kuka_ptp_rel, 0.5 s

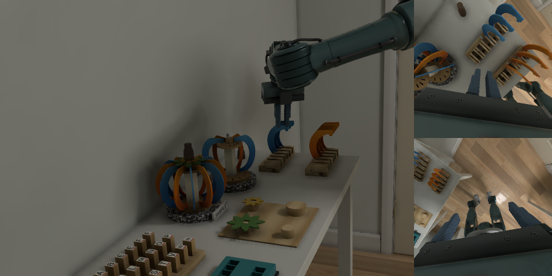R joints 113 29 -81 111 -64 100 -94, 345 -72 406, 0 0 -100, 0 -100 0, 110. L joints 51 67 -58 106 73 -76 12, 464 333 153, 22 -10 -97, -39 -92 1, 13. Torso joints 465. Base. Camera -688 1134 518, 87 -42 -27, -46 -89 -8

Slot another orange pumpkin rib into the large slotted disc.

R: PTP_REL {A1 -0.01, A2 0.01, A3 -0.01, A4 0.05, A5 -0.01, A6 -0.02, A7 0.03}
L: PTP_REL {A1 0.99, A2 -9.79, A3 -3.31, A4 8.17, A5 -13.45, A6 -12.28, A7 51.91}
